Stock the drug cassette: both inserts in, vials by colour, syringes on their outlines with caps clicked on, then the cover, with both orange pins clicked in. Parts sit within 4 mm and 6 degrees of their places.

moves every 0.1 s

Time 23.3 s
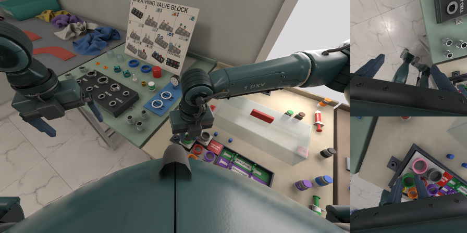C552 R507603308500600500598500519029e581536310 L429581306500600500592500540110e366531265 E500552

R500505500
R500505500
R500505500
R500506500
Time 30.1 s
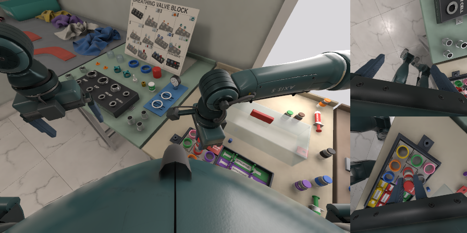C552 R515599302500600501482499598023e590535305 L429581306500600500592500540110e366531265 E500552

R500506499
R499506499499500499500
R499506500
R500505500500500500500
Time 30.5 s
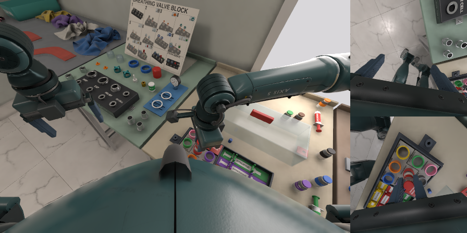C552 R515601301501600500482500598023e589536306 L429581306500600500592500540110e366531265 E500552

R501505500
R500505500
R500506500
R500506500
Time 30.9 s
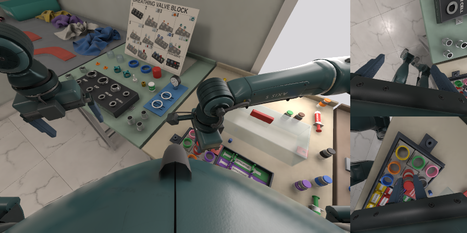C552 R515603301500600500482500598023e589537306 L429581306500600500592500540110e366531265 E500552

R500505500
R500505500e498498501
Re499497501
Le500499500
